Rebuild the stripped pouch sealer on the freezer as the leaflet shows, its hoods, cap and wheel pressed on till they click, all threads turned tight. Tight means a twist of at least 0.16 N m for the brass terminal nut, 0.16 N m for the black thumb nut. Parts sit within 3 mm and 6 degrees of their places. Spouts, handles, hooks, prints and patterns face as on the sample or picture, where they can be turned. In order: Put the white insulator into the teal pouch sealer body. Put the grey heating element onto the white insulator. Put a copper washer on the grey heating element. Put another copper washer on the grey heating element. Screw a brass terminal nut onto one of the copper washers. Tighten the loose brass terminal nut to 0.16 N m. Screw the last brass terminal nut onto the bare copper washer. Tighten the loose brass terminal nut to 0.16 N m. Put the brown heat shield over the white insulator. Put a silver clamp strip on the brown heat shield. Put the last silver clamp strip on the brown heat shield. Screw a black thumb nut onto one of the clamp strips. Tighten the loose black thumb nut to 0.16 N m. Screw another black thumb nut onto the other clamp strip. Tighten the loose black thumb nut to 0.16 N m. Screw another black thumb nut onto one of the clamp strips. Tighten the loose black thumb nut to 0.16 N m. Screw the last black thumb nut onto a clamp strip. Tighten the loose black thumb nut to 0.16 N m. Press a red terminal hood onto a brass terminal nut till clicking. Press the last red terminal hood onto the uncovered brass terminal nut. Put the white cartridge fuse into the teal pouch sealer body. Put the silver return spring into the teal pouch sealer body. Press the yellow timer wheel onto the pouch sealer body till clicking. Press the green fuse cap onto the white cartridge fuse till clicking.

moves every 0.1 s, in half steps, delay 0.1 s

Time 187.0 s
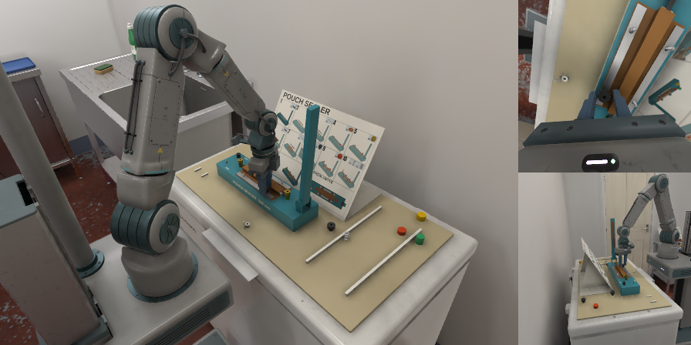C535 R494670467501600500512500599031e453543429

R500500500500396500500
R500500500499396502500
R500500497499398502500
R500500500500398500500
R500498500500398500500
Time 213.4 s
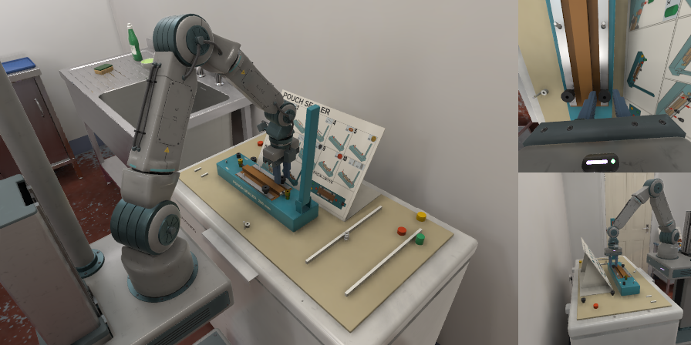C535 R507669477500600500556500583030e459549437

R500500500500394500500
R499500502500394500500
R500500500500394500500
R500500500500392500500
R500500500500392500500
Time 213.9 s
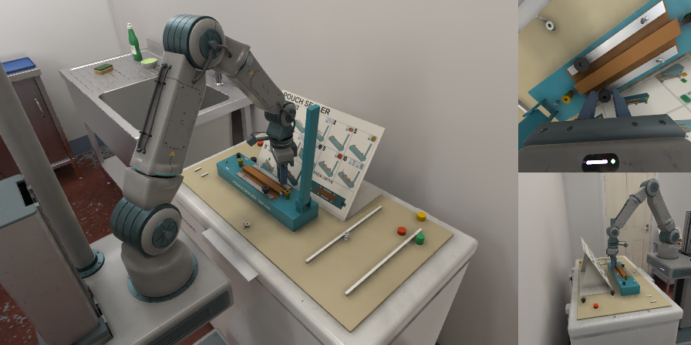C535 R507669477501600500460500592030e466549431

R500500500500394500500
R500500497500394500500
R498500499500394500500
R500500500500392500500
R500500500500392500500
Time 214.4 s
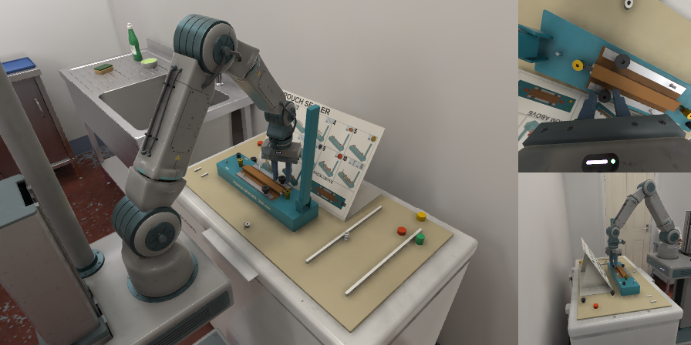C535 R507669477501600500401501515030e472549426

R500500500500394500500
R500500500500394500500
R500500500500392500500
R501500498500392500500
R501500498500394500500
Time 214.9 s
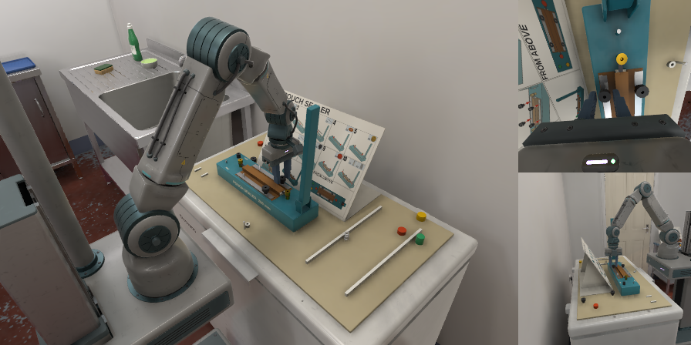C535 R507669477501600500442501418030e479550420

R500500500500394500500
R500500500500394500500
R500500500500394500500
R500500500500392500500
R500500500500416500500
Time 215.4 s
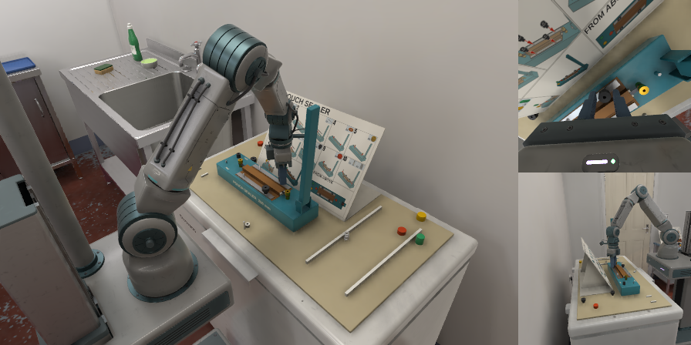C535 R507669477501600500529500404030e487553414

R500500500500460500500
hold
hold
hold
R500500500500500500484
hold
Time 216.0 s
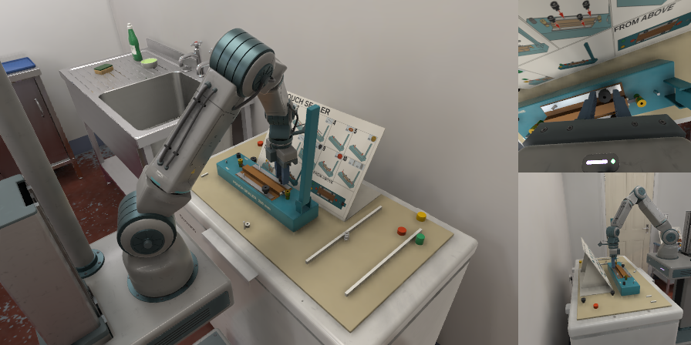C535 R507669477501600500545499411030e488554413

hold
hold
R500500500500524500500
R500500500500568500492
R500500500500598500500
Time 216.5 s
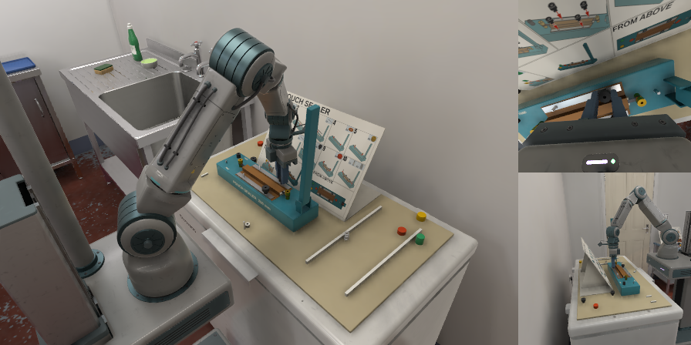C535 R507669477501600500533499405022e487553414

R500500500500606500500
R500500500500606500500
R500500500500606500500
R500500500500608500500
R500500500500608500500
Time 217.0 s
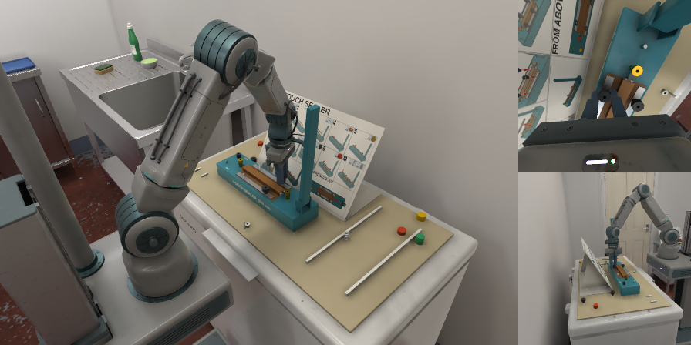C535 R507669477501600500439500421022e479550420

R500500500500606500500
R500500500500606500500
R500500500500608500500
R500500500500608500500
R500500500500606500500
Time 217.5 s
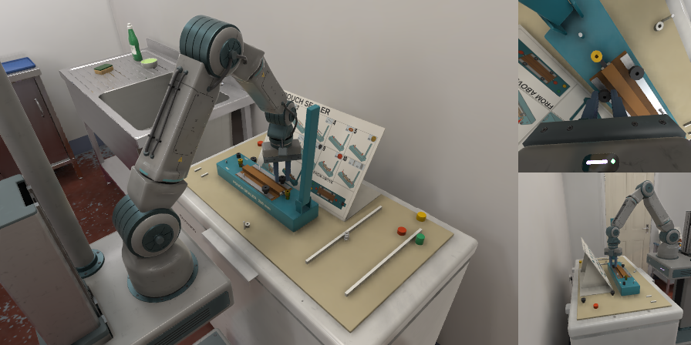C535 R507669477501600500401501510022e472549426

R500500500500606500500
R500500500500608500500
R500500500500608500500
R500500500500606500500
R500500500500606500500
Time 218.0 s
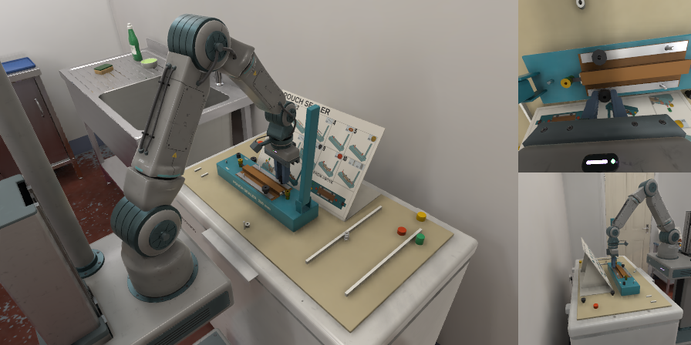C535 R507669477500600500464500593022e465549431

R500500500500608500500
R500500500500608500500
R500500500500606500500
R500500500500606500500
R500500500500608500500
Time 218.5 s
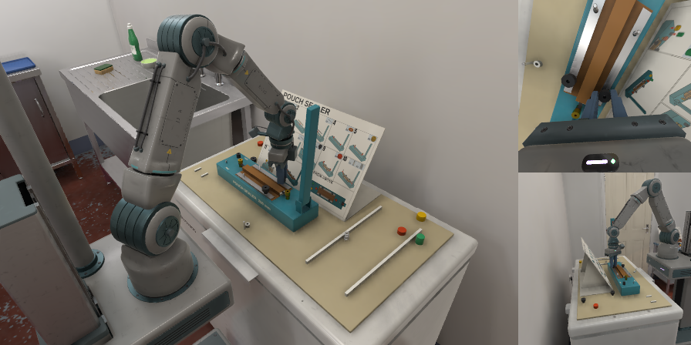C535 R507669477500600500551500586022e459549437

R500500500500608500500
R500500500500606500500
R500500500500606500500e481506518
R500500500500608500500
R500500500500608500500
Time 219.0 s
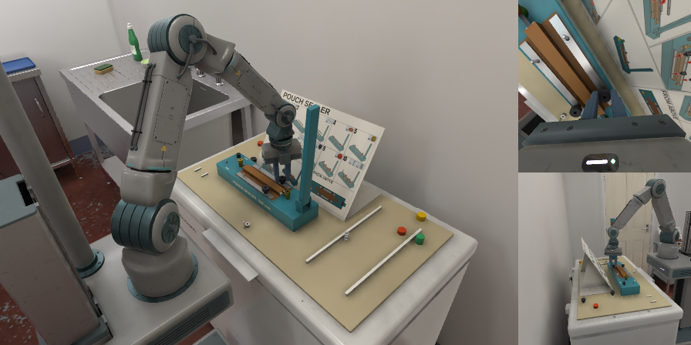C535 R507669477500600500600500502022e453551443

R500500500500606500500
R500500500500606500500
R500500500500584500500
R500500500500542500500
hold
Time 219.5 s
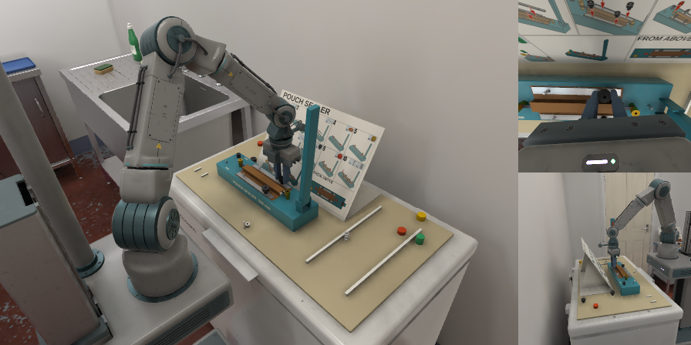C535 R507670477500600500565500424022e447554448

hold
R500500500500498500510
R500500500500498500509
hold
hold
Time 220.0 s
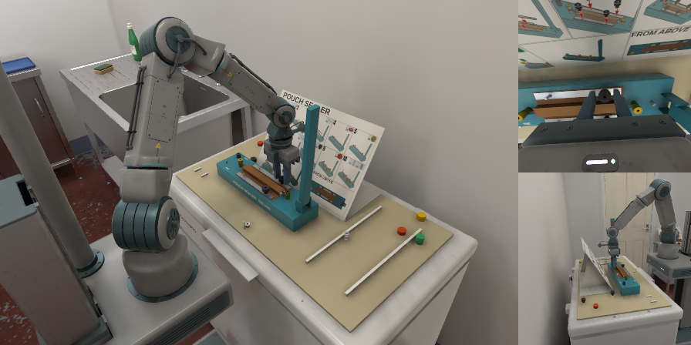C535 R507670477500600500565500424031e447554448

R501500498500494500500
R501500498500456500500
R500500500500414500500
R500498500500396500500
R500498500500394500500
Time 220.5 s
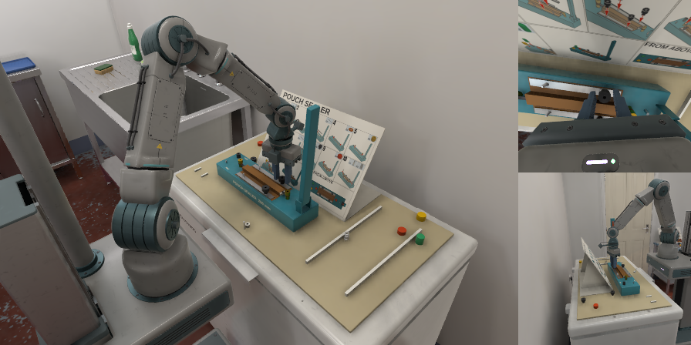C535 R507669477501600500594500467031e451552445

R500500500500394500500
R498500499499392502500
R498500499499392502500
R500500500502394501500
R502500501502394501500
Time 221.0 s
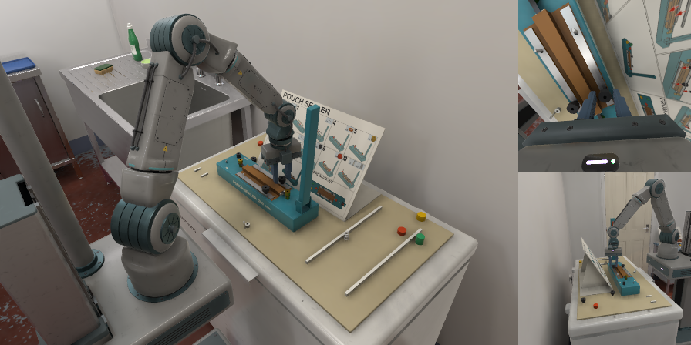C535 R507669477500600500584500554031e458550438

R501500498500392500500
R500500500500392500500
R500500500500394500500
R500498500500394500500
R500498500500394500500
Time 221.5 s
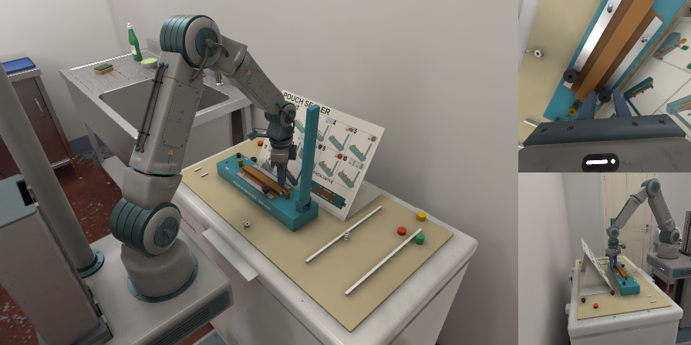C535 R507669477501600500499500600031e464549433

R500500500500392500500
R501502498500392500500
R500500500500394500500
R498500499500394500500
R500500500500392500500
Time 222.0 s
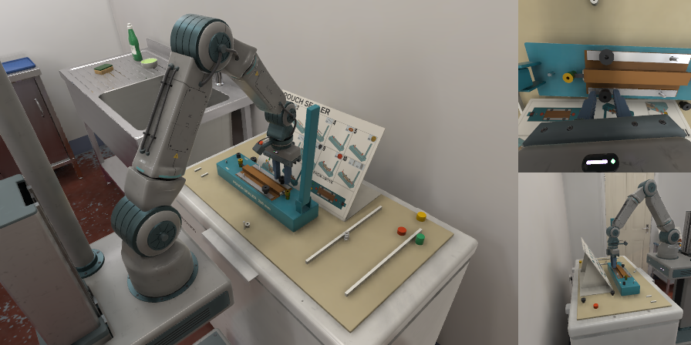C535 R507669477501600500415501553031e471549427

R500500500500392500500
R500500500500394500500
R498500499500394500500
R500500500500394500500
R501500498500394500500
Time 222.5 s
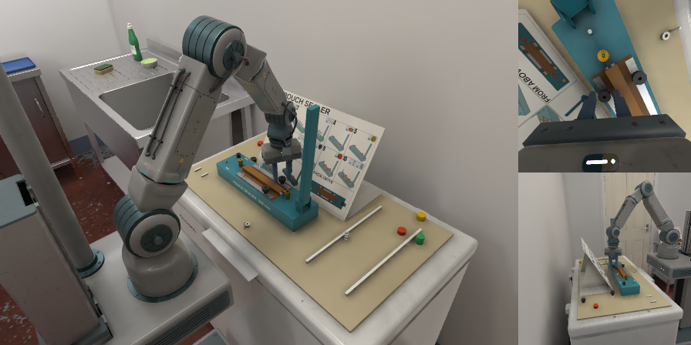C535 R507669477501600500415501448031e478550421

R501500498500392500500
R500500500500392500500
R500500500500394500500
R500500500500394500500
R500500500500392500500
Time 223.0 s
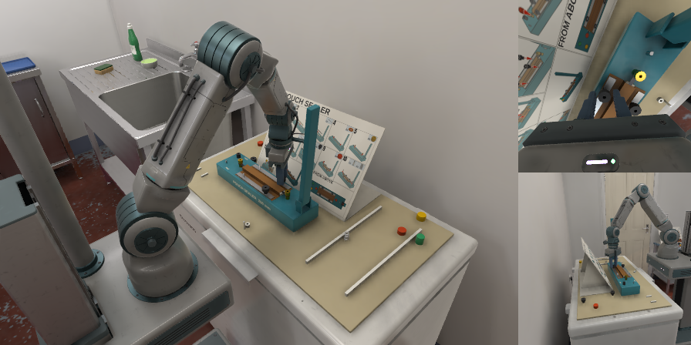C535 R507669477501600500499500400031e485552415

R500500500500400500500
R500500500500438500500
R500500500500478500500
hold
hold
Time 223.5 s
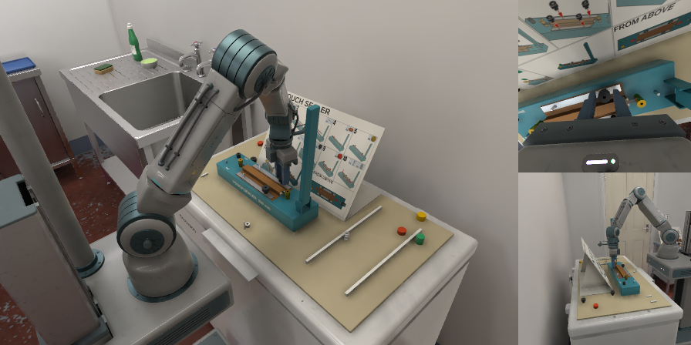C535 R507669477501600500546499411031e489555412

R500500500500502500483
hold
hold
hold
R500500500500524500500
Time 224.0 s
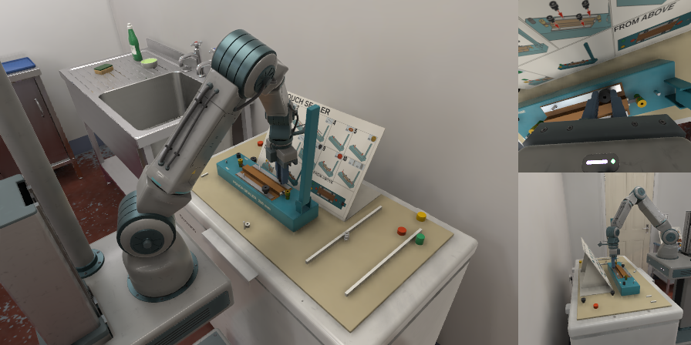C535 R507669477501600500545499411021e489555412

R500500500500566500500
R500500500500596500504
R500500500500606500500
R500500500500608500500
R501500498500608500500
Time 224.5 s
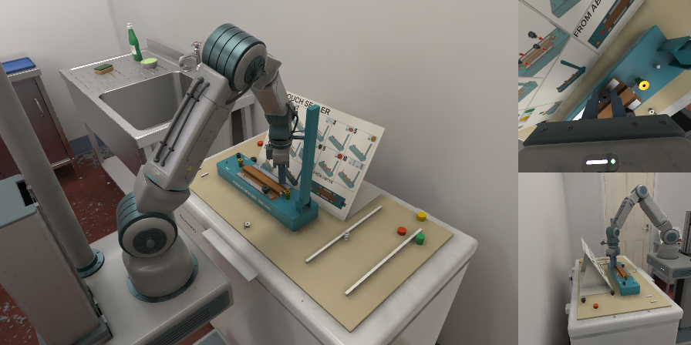C535 R507669477501600500474500403021e483551418

R501500498500606500500
R500500500500606500500
R500500500500608500500
R500500500500608500500
R500500500500606500500
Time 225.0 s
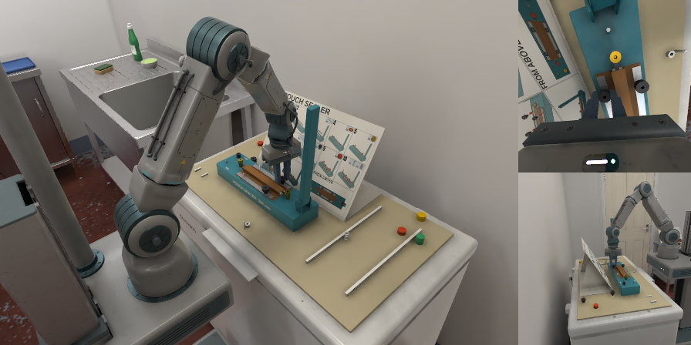C535 R507669477501600500404501470021e475549424

R500500500500606500500
R501500498500608500500
R501500498500608500500
R501500498500606500500
R500500500500606500500
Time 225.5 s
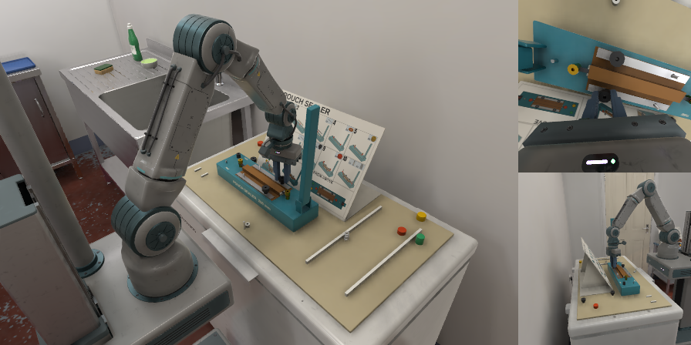C535 R507669477501600500424500565021e468549429

R500500500500608500500
R500500500500608500500
R500500500500606500500
R500500500500606500500
R501500498500608500500
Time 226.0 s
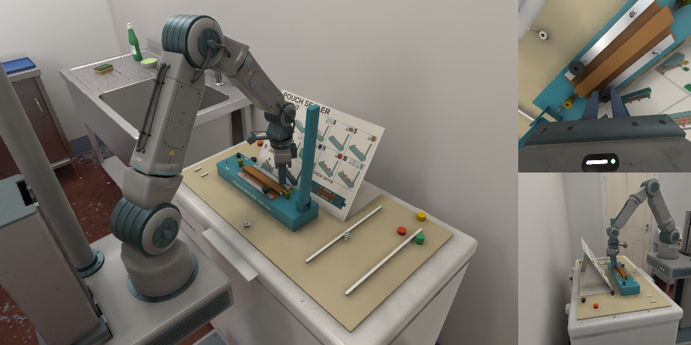C535 R507670477501600500524500597021e462549435

R501500498500608500500
R501500498500606500500
R500500500500606500500
R500500500500608500500
R500500500500608500500
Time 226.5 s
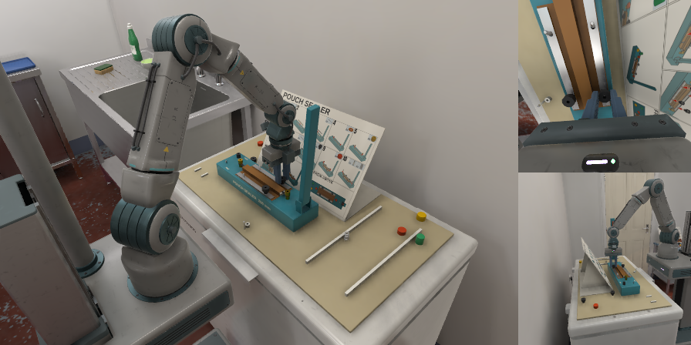C535 R507670477500600500591500541021e455550441

R501500498500606500500
R501500498500606500500
R501500498500608500500
R500500500500608500500
R500500500500582500500
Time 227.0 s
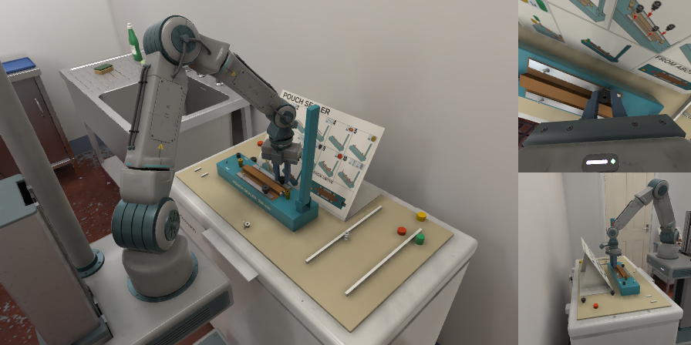C535 R507670477500600500577500436021e448554448

R500500500500540500500
hold
hold
R501500498500498500510
hold
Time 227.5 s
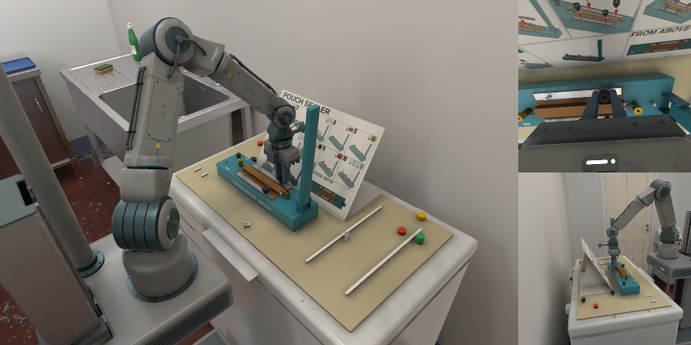C535 R507670477500600500565500424024e446554449

hold
hold
R500500500500494500500
R500500500500456500500
R500500500500416500500
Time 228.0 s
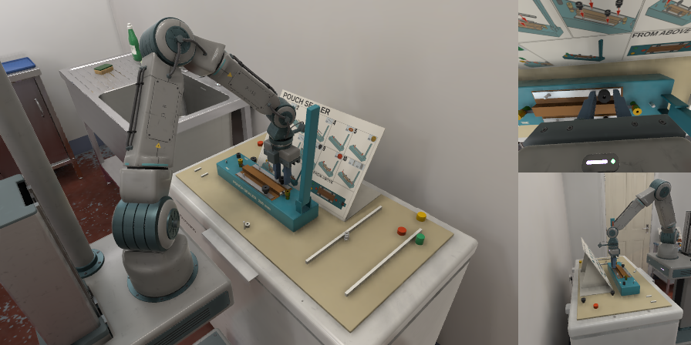C535 R507670477500600500575500434031e447554448

R500500500500396500500
R500498500500392500500
R500498500500392500500
R500500500500394500500
R500500500500394500500
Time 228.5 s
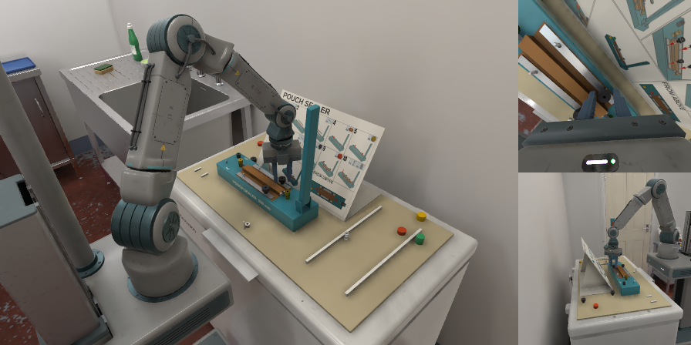C535 R507670477501600500593499536031e455551441

R500500500500392500500
R498500499500392500500
R500500497499394502500
R500500500499394502500
R502500501500392500500
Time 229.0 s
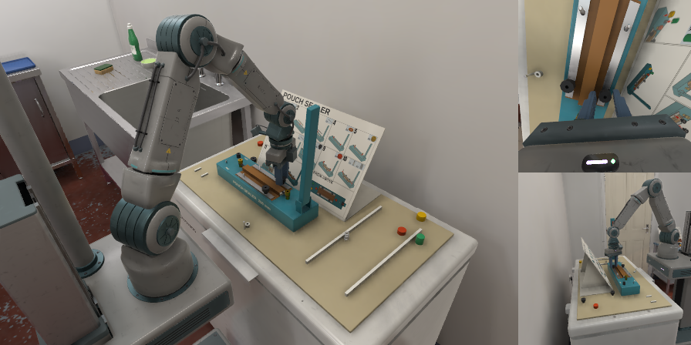C535 R507670477501600500519500598031e461549435

R500498500502392501500
R498498499502394501500
R500500500500394500500
R500500500500394500500
R500500500500394500500
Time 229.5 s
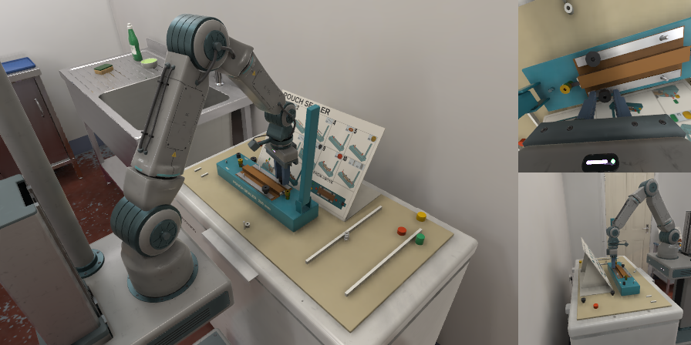C535 R507670477500600500435500576031e468549430

R501500498500392500500
R500500500500392500500
R500500500500394500500
R500500500500394500500
R500500500500392500500
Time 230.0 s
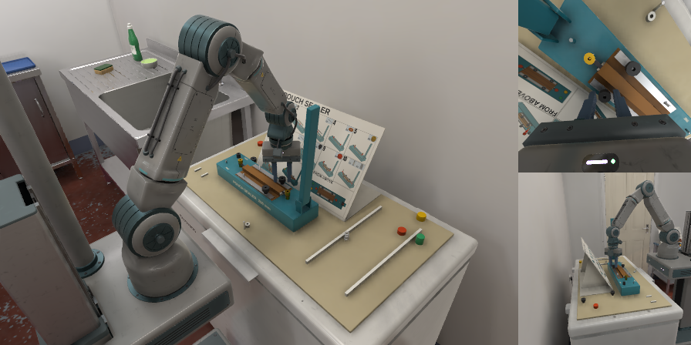C535 R507670477501600500403501475031e475549424

R500500500500392500500
R500500500500394500500
R501500498500394500500
R500500500500394500500
R498500499500394500500
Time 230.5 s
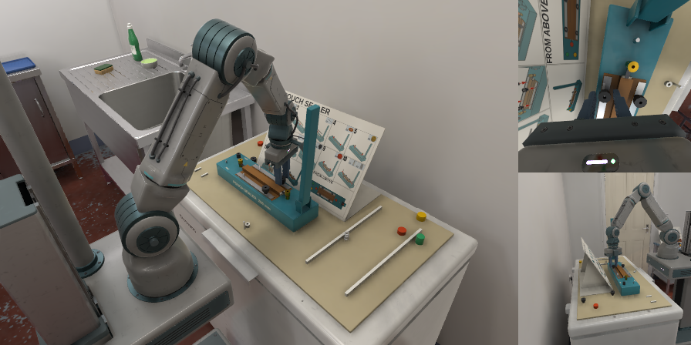C535 R507670477501600500459500409031e482551418

R500500500500392500500
R500500500500392500500
R500502500500400500500
R500500500500438500500
R500500500502478501500
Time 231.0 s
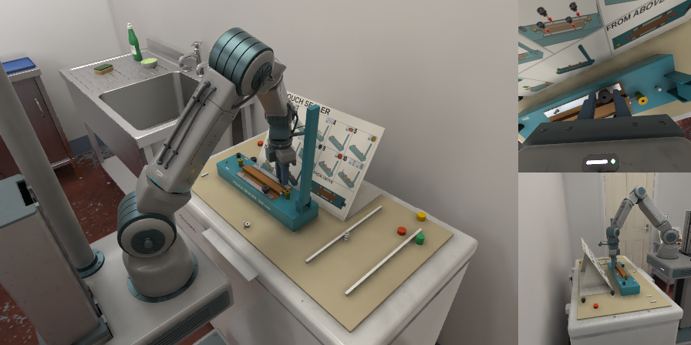C535 R508670477502600500544499410031e489554413

hold
hold
R500500500500502500483
hold
hold
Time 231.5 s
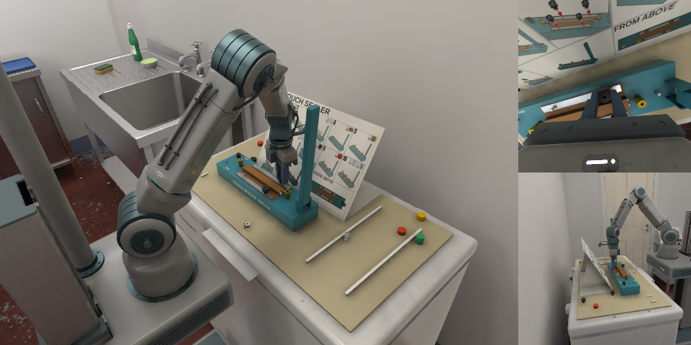C535 R507670477501600500545500411022e489554413

hold
R501500498500506500500
R501500498500544500500
R501500498500584500500
R501500498500602500500
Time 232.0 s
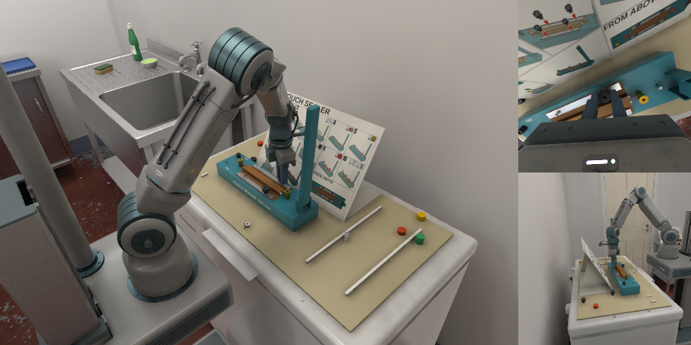C535 R507670477501600500515500401022e486553415

R501500498500606500500
R501500498500606500500
R501500498500606500500
R501500498500606500500
R501500498500604500500
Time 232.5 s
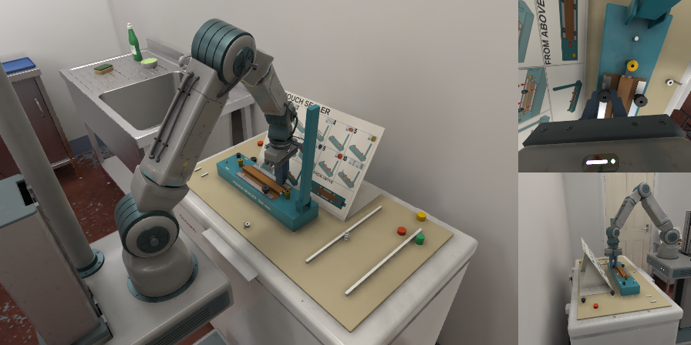C535 R507670477501600500419501441022e479550421

R501500498500604500500
R501500498500606500500
R501500498500606500500
R501498498500606500500
R501498498500606500500
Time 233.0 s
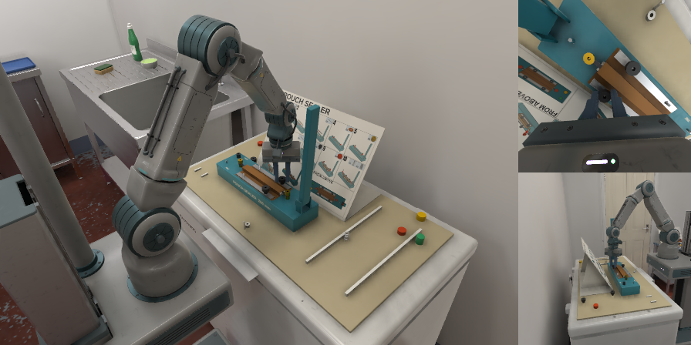C535 R507670477501600500406501535022e472549427

R501498498500604500500
R501498498500604500500
R501498498500606500500
R501498498500606500500
R501498498500606500500
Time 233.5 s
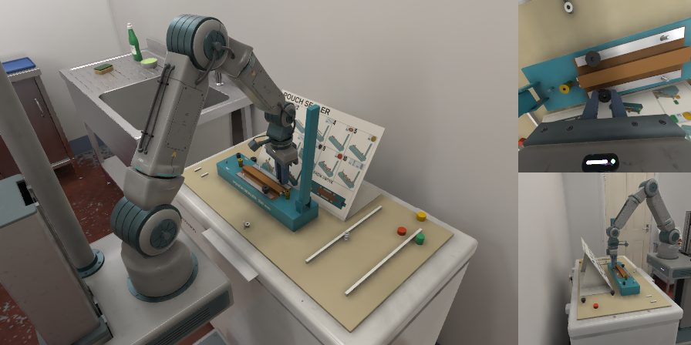C535 R507670477501600500469500595022e465549432

R501498498500604500500
R501498498500604500500
R501498498500606500500
R501498498500606500500
R501498498500606500500
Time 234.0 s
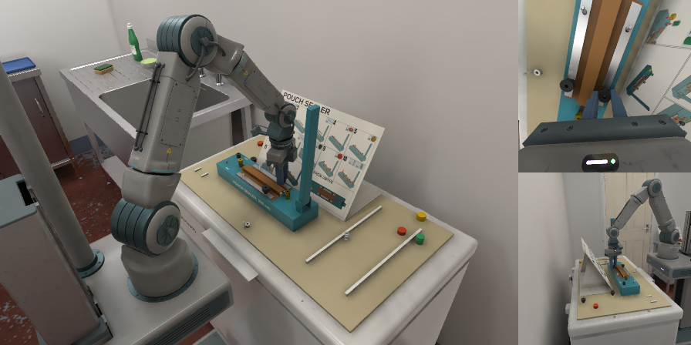C535 R507670477500600500561500579022e459550438

R501498498500608500500
R501498498500608500500
R500498500500610500500e478506519
R500498500500612500500
R501498498500604500500
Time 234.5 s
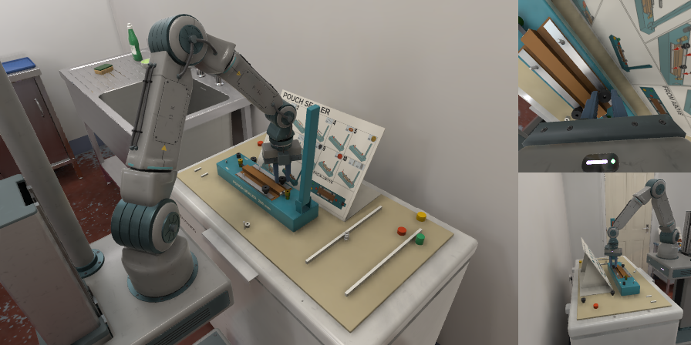C535 R507670477500600501599500484023e453551443

R500498500498566499500
R502498501498526499500
hold
R502498501500504500500
hold
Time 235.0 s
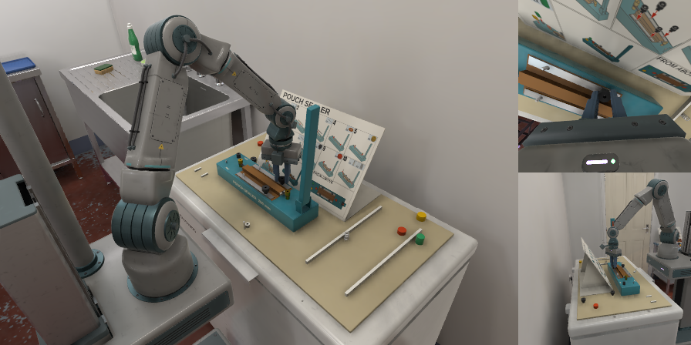C535 R507670477500600500594500465021e451552445

R502498501500502500510
hold
hold
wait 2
R500500500
hold
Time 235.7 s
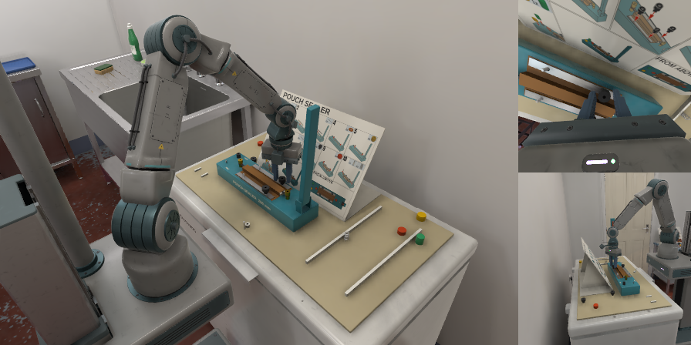C535 R507670477500600500593500464031e451552445

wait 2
R499484502
R495468506498494499500
R480470527495480496500
R464482551490466493500
R451492568489456492500
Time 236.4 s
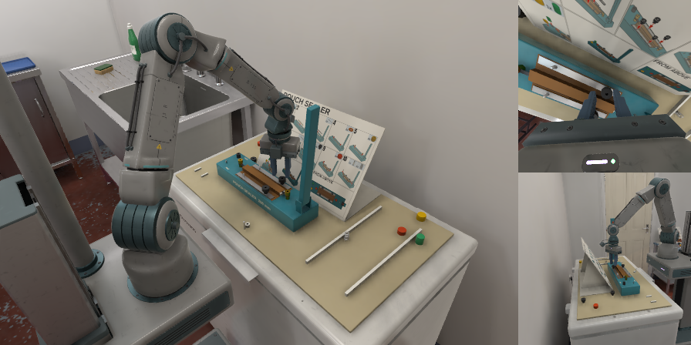C535 R504664481502600498597497474031e445551445

R444492575488448493513
R439488574489446494500
R438488576489446494500
R440488580491444496500
R448492583492442497500
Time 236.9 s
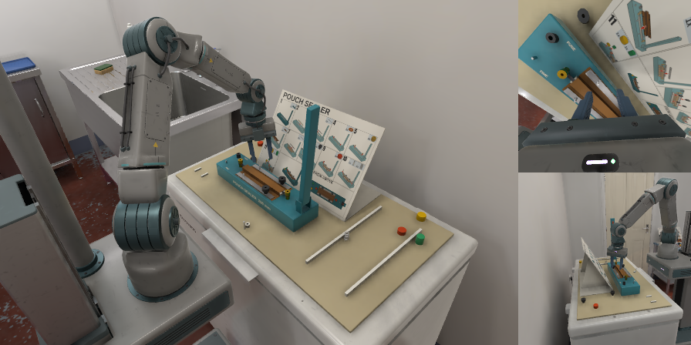C535 R487661504513599490595490528044e435555452

R459498589491442498500
R472504594491444498500
R487510598492446497500
R501516598492448497500
R515522596492450497500
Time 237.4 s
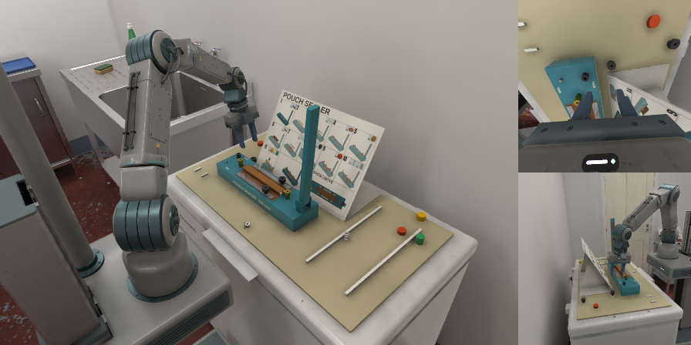C535 R481662530521597490568493573044e435567464

R529526594492450497500
R544528588494448498500
R556528582494448498500
R567528570494450495500
R573528560496450492500
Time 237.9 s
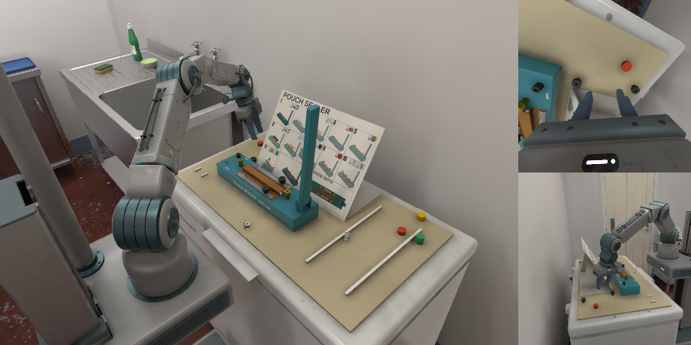C535 R491669551527596494531498595044e447591477

R568524546498456493500
R562522534499464494500
R549522522501474496500
R532520514500484497500
R515510506500492497500
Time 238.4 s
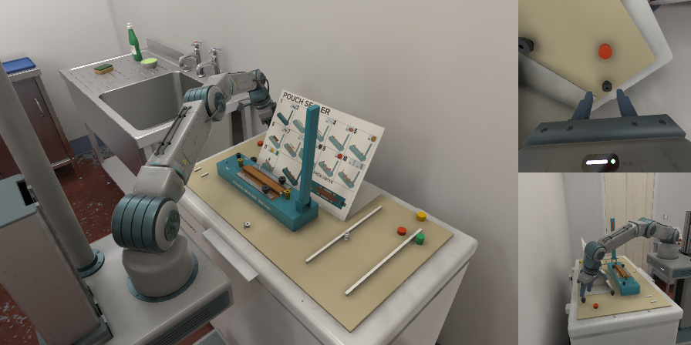C535 R507676561532595501498500600044e457607479

hold
hold
hold
hold
hold
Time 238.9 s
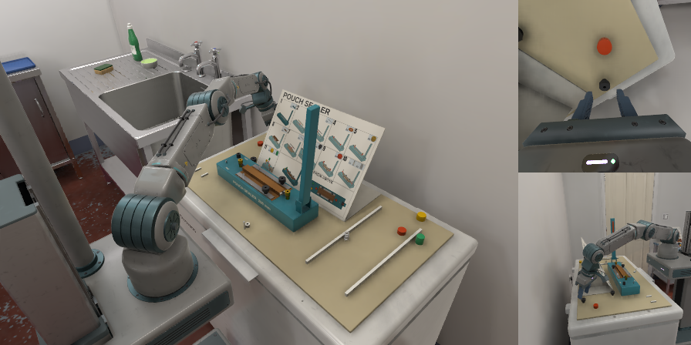C535 R508676561533594501496500600044e457607479

hold
R500512500
R502524501
R502528501
R500524500
R498516499
